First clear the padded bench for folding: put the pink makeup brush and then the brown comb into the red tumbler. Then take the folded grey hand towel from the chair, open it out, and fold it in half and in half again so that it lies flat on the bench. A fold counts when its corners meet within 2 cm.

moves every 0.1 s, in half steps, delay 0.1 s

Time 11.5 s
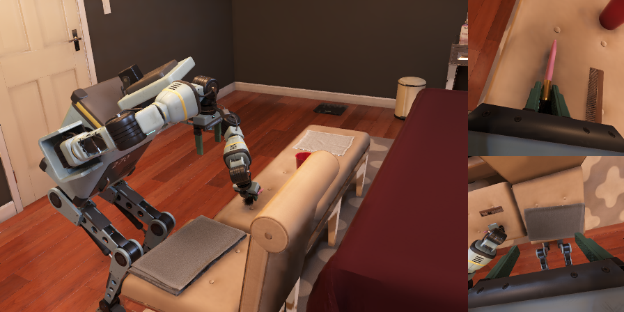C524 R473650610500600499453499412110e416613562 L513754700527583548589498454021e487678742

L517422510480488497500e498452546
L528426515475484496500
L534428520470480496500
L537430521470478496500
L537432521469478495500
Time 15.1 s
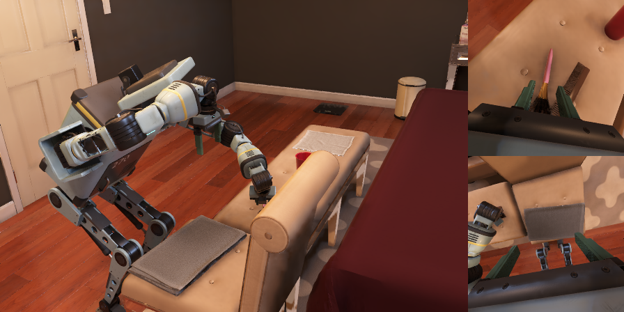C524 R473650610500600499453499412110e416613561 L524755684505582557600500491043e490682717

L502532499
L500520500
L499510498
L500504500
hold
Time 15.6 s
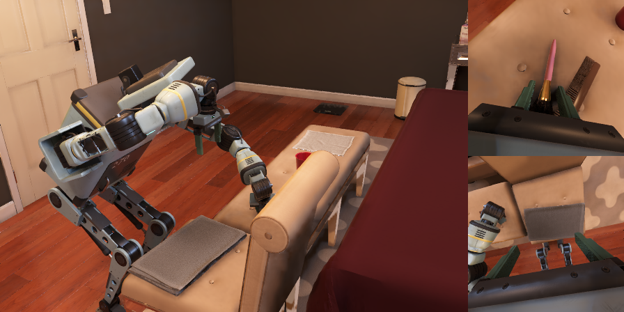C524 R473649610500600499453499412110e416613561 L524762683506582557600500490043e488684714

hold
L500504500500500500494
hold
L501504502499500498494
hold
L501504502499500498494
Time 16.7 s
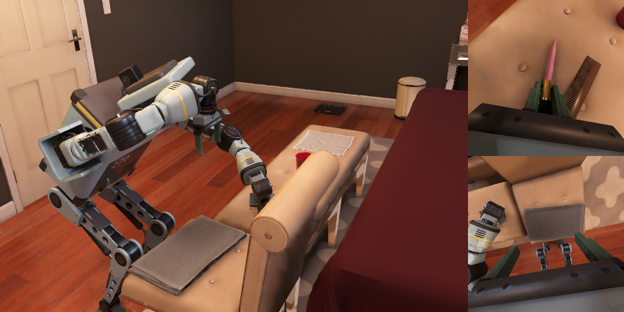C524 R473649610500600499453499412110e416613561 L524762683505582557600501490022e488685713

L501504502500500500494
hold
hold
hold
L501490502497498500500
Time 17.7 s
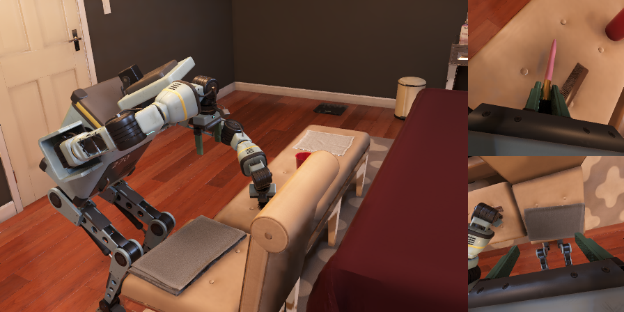C524 R473649610500600499453499412110e416613561 L525749684506585553600498493021e490680720

L525422524476488490500e505458570
L531422530470486489500e498460577
L533426533469484490500e491462577
L534426535470484489500e488464572
L534426535470484489500e484466570
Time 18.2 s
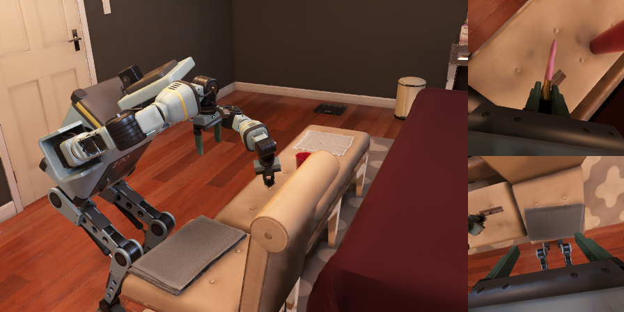C524 R473649610500600499453499412110e416613561 L532729691509595531599488507021e491669739

L534426535469484488500e481466567
L536426533469484488500
L537430535468484489500
L538436537469484490500
L539442538470484489500
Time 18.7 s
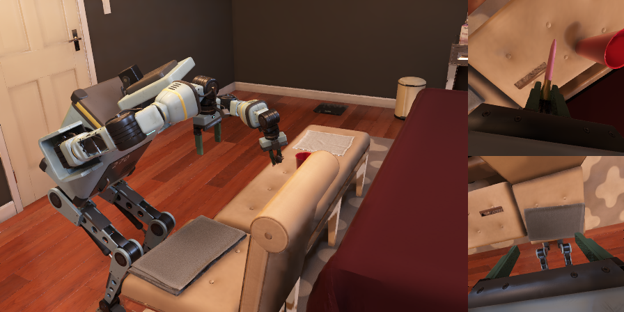C524 R473650610500600499453499412110e416613562 L542709700517599505595483527021e486660756

L541448537469484488500
L542452539469484488500
L543458543469484488500
L545462546469484488500
L548468547468484489500
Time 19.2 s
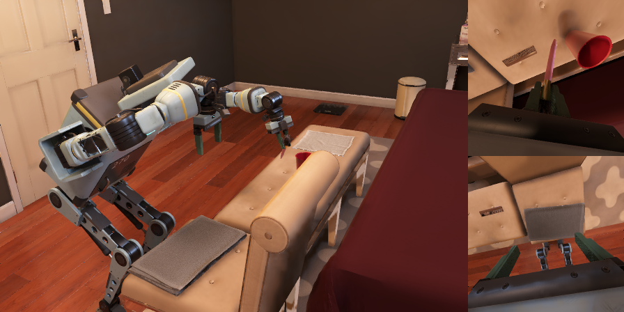C524 R473650610500600499453499412110e416613561 L553696711529594480587483546021e479656768

L549474549468484489500
L550482550469484488500
L550486550469484488500
L550488550469484488500
L550490550469484488500
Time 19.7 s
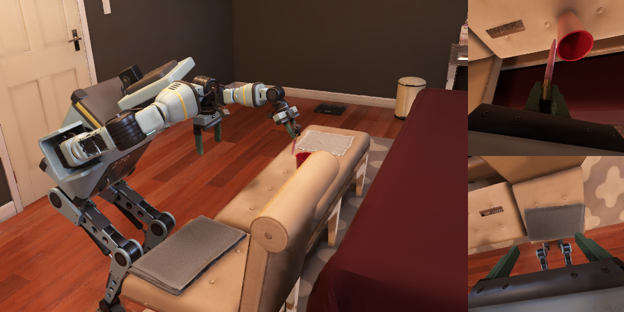C524 R473650610500600499453499412110e416613561 L567690724542581460578490562021e473655775

L549490551470484489500
L545490546473486490500e497500502
L534492535479490491500
L522494524487492495500
L510498510493496497500
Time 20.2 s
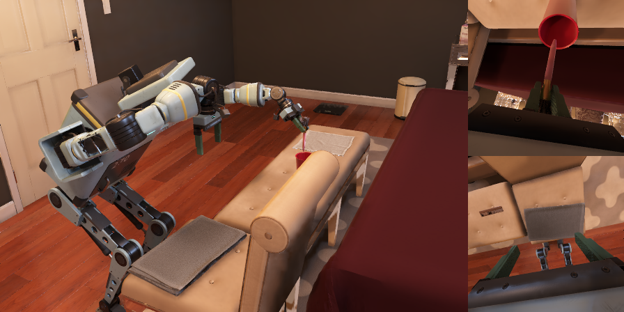C524 R474650610500600499453499412110e416613561 L578688736555565448569499572021e471656776

hold
L500500500
hold
L500504500
L500516497
L502532496
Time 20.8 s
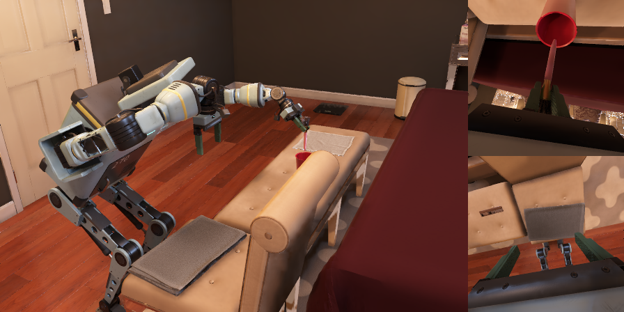C524 R473650610500600499453499412110e416613562 L579688736556564448568500573021e471656776

L504556495
L507576495
L508588494
L508586494
L507580495
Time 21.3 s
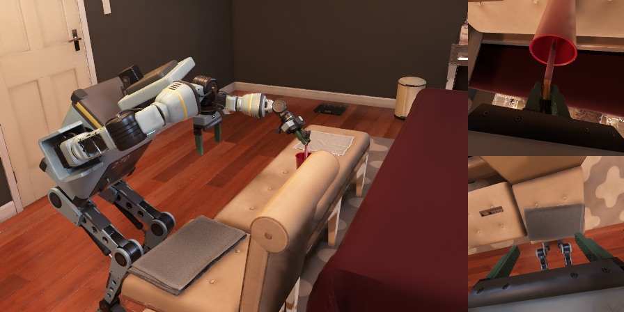C524 R474650610500600499453499412110e416613561 L580706735556564447568500573021e473662774

L505570497
L504560495
L502548496
L502532499
L502520499500500500520
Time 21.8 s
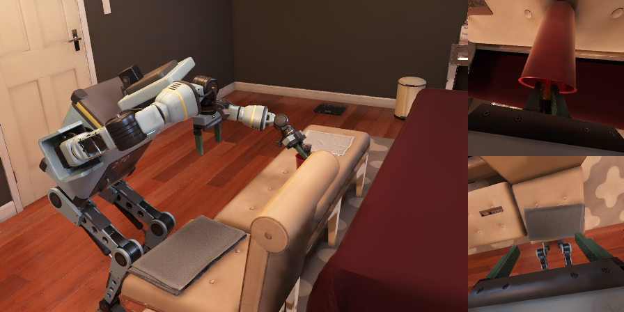C524 R474650610500600499453499412110e416613562 L581723734556564448568500573021e475670768

hold
L500504500
hold
hold
hold
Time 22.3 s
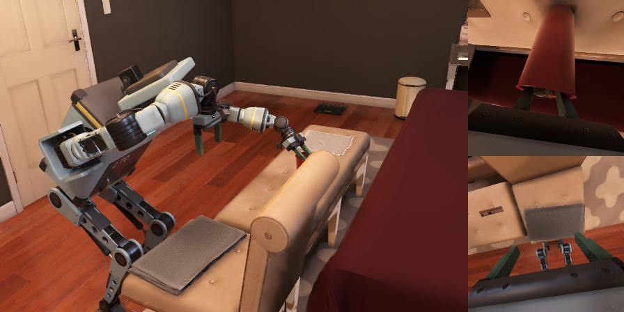C524 R473650610500600499453499412110e416613561 L581725734556564448568500573041e475672767

L493486505
L486470512e487472526
L476450522
L470436526
L465438520503502500500
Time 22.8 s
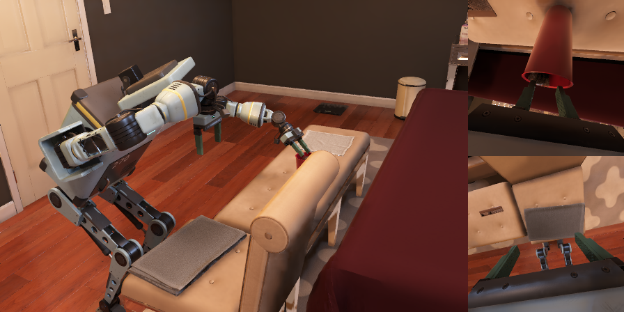C524 R473650610500600499453499412110e416613562 L578717737556564448568500573041e473667772

L466450507506504501504
L466476487515512504500
L469498470523520505504
L472514456528524505500
L473520451531524505503
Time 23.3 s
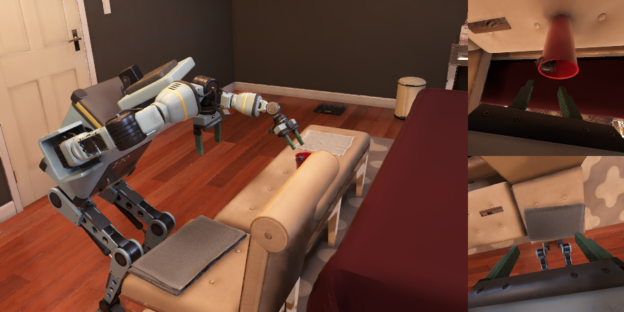C524 R473650610500600499453499412110e416613562 L569709735549572451576492565049e467658779

L471522449531524505500
L471522449531524505504
L471522449531524505500
L472522446531524505504
L471522449528524505500
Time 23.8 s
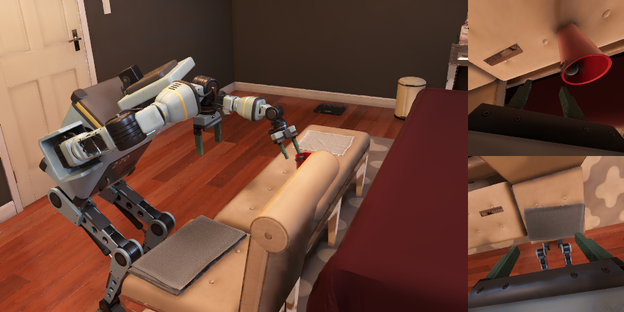C524 R473650610500600499453499412110e416613562 L561715721536586464589481542060e472660775

L473524451528524505504
L474524452531522505500e527506466
L471524449531524505500
L471524449530524504500
L470528448529524506500
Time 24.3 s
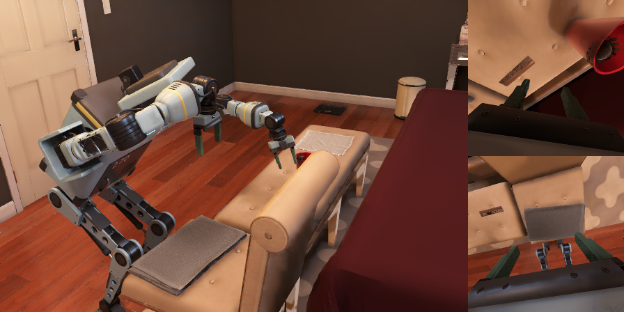C524 R473650610500600499453499412110e416613562 L554721708526595482596477516064e479663766

L471530445529522506500
L469534439531524505503
L469536439530524504500
L467536440530522504500
L467538440531522505500
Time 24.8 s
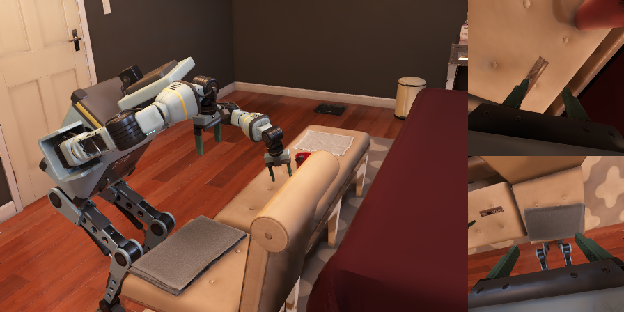C524 R473650610500600499453499412110e416613562 L545730692520598504597481488067e486669752

L469538439529524506500e523514422
L470538440529524506500e521512419
L470536440530524504500
L470536440530522504500
L475532447527520503500
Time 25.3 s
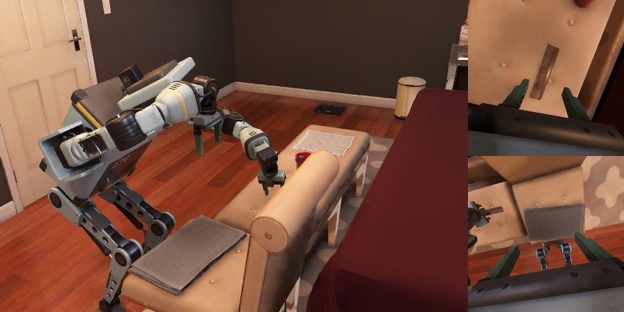C524 R474650610500600499453499412110e416613562 L537740676519594527593492463067e492673731

L480526458520516503500
L486516473512510504500
L494508487
L498502497
L500500500500500500500
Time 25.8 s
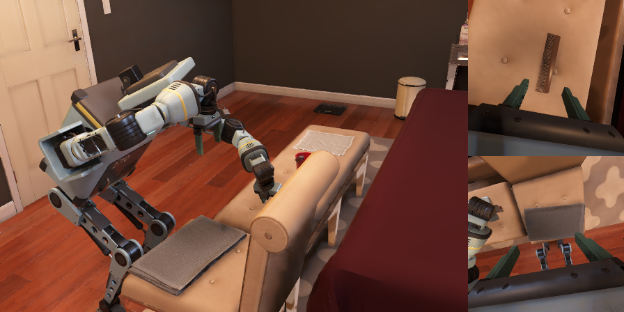C524 R473650610500600499453499412110e416613562 L533745668519591537589500454067e492677716

hold
L500502500
L501516502
L501534502
L500554500
L501564502e490522485
L500558503e491518487
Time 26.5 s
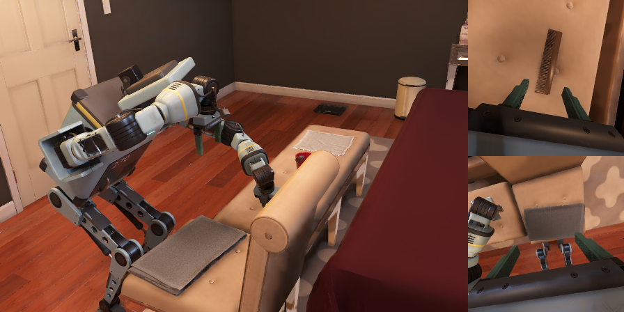C524 R473650610500600499453499412110e416613562 L533751668519591538589500454067e491680714

L500540500
L500522500
hold
hold
L499500498
hold
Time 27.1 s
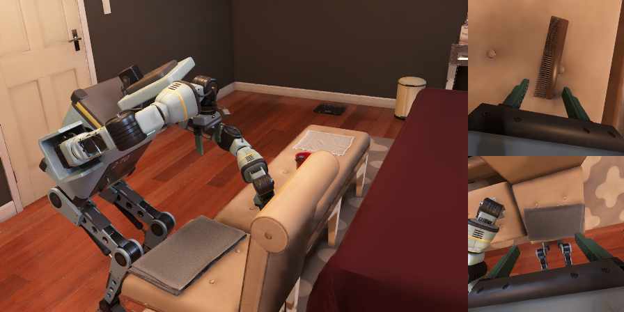C524 R473650610500600499453499412110e416613562 L533761669519591537589500454067e489683712

hold
L500502500
L500506500
L500510500
L500512500
L501512502
L500510500
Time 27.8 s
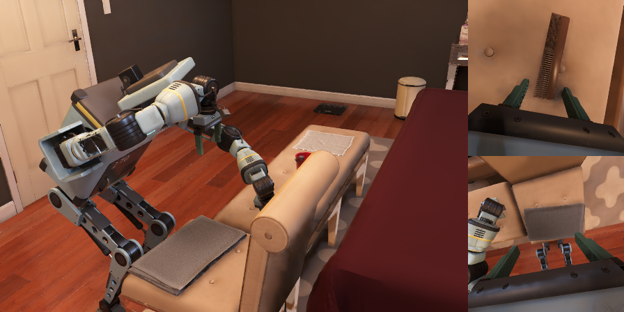C524 R473650610500600499453499412110e416613562 L533763668519591537589500454067e488684711

L500500500
hold
hold
hold
hold
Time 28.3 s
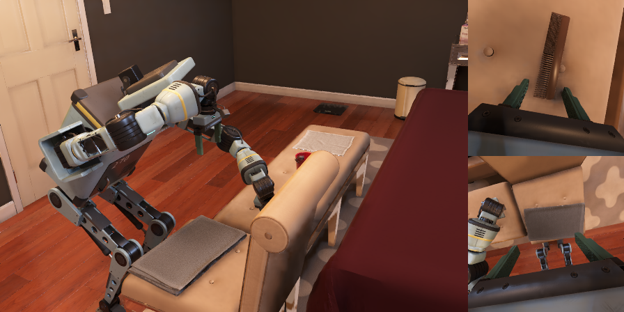C524 R473650610500600499453499412110e416613561 L533763668519591538589500453067e488684711

hold
L501500502500500500492
hold
hold
L500500500500500500492
hold
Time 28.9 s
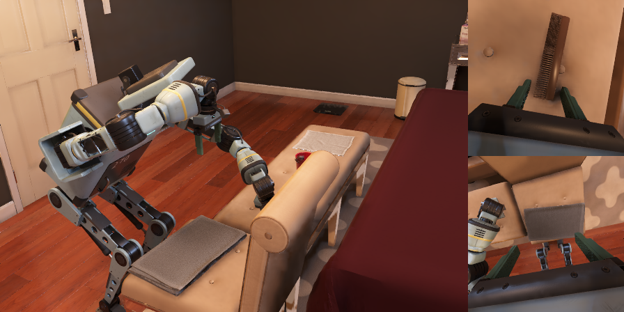C524 R473650610500600499453499412110e416613562 L533763669519591537589500454053e488684711

L500500500500500500492
hold
L500500500500500500492
hold
L500500500500500500492
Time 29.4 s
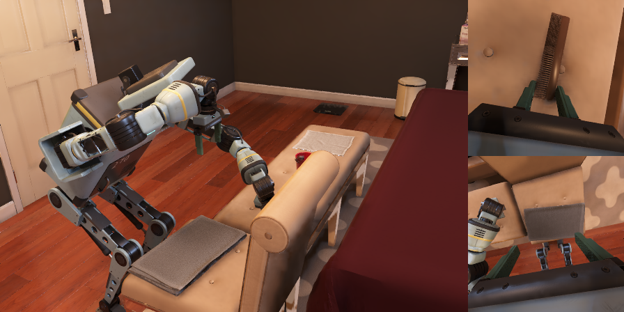C524 R473650610500600499453499412110e416613562 L533763669519591537589500453039e488684711

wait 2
L500486500499500498500
L500466500496498498500
L500442500493494497500
L501424502490492497500
L506418508487490495500e513462547
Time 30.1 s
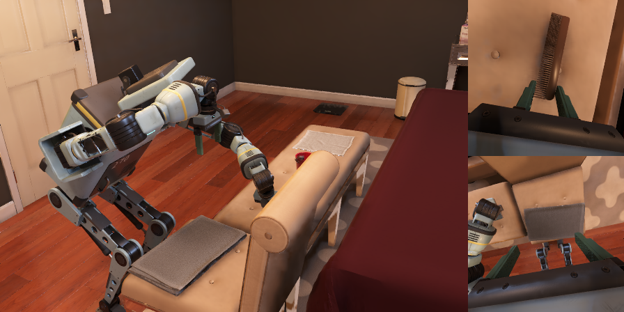C524 R474650610500600499453499412110e416613562 L533754669520592535590497456039e490682715

L509420516483486493500e512462555
L515422524479480491500
L518426532474476491500
L521428534473476490500
L520430535473478490500
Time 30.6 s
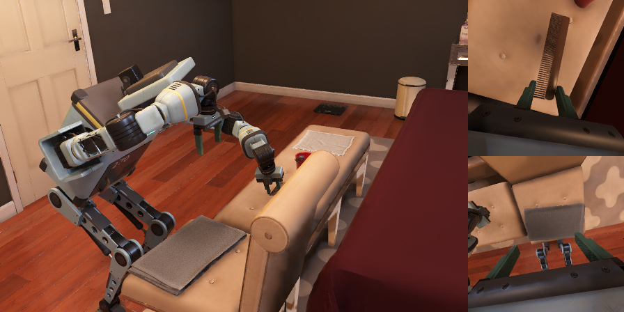C524 R474650610500600499453499412110e416613561 L537733674523595520595483474039e492673731

L521430534473478490500
L521428534473476490500e486470564
L521428534473476490500e486468559
L523426535472476488500e482472557
L523428535472478488500e479476554
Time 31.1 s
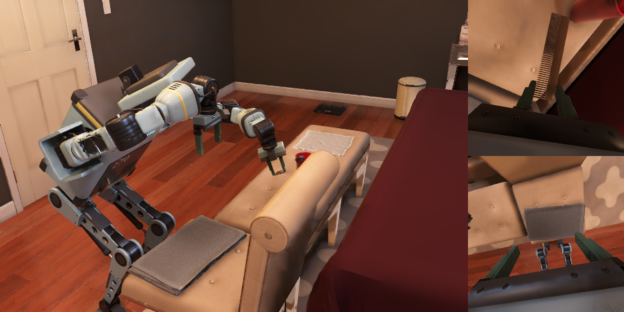C524 R474650610500600499453499412110e416613561 L542715682530595503596470498039e489666748

L523432535473478490500e476476553
L524436537473476490500
L525440539473476490500
L526446543473476490500
L526450543473478490500
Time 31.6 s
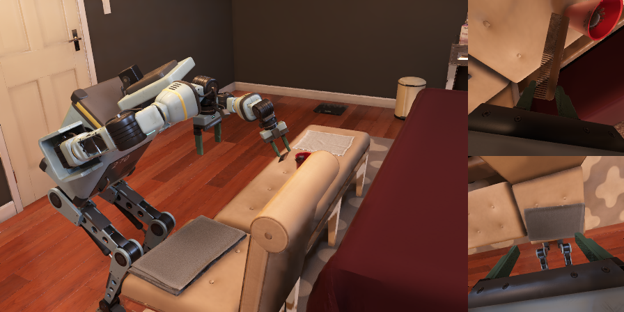C524 R473650610500600499453499412110e416613561 L549696693542590486588464530039e483660762

L526454543472478488500
L524462542475478488500
L523472535479482491500e479512522
L518480526483486493500e484534512
L516488523487488495500e486544505
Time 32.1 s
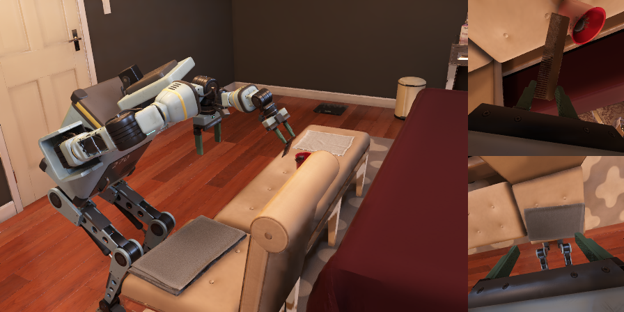C524 R473650610500600499453499412110e416613561 L556685704554581475577466554039e475658772

L515484524485488493500e489548498
L518484532483484493500e487558495
L523484540480482492500e485560493
L528484546478478489500e483564490
L530484550475476488500e482566485
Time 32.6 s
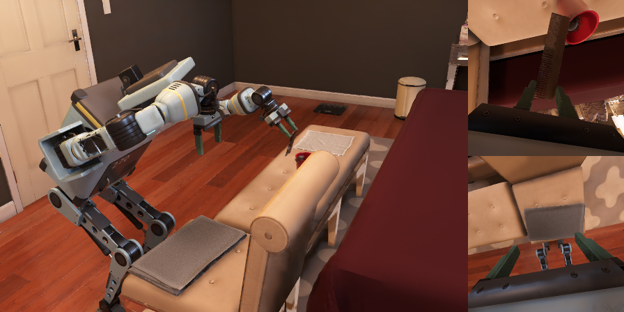C524 R474650610500600499453499412110e416613561 L561682712562572470566471569039e471672772

L531486554472476488500e482562481
L532488556472476488500e484560477
L530490557475476488500e489554474
L529490555475476488500e492550469
L531488554473476490500e496542466
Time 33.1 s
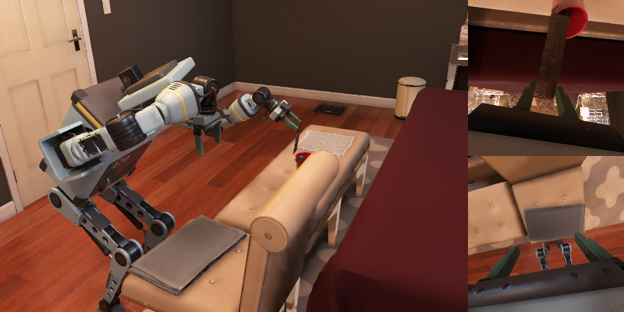C524 R474650610500600499453499412110e416613561 L569679727576558469547485587039e467688766

L530490552473478490500e499538464
L524492544479482491500e500530468
L516496530487486492500e502522474
L509496516492492496500e502512482
L502498506
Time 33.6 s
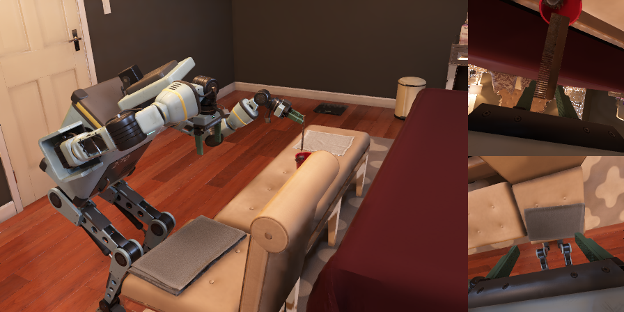C524 R473650610500600499453499412110e416613561 L575677738585546473531499595039e467697758

hold
hold
L502500499
L503502498501506502500e507498495
L505502497501514502500e512498489
L510504493500526500500e518492487
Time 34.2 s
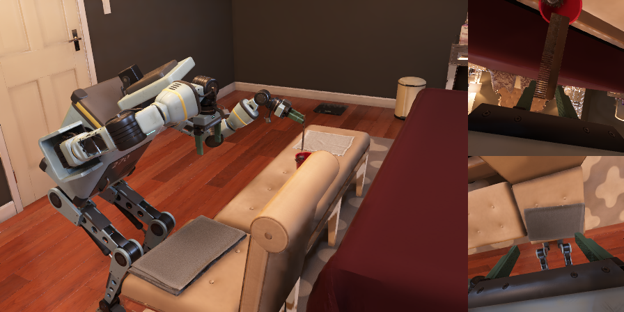C524 R473650610500600499453499412110e416613561 L575677738584546472532500595039e467697757

L513506491500534500500e521478495
L514506492501538502500e526466502
L514506492503540500500
L513508491503540500500
L510512493502536503500
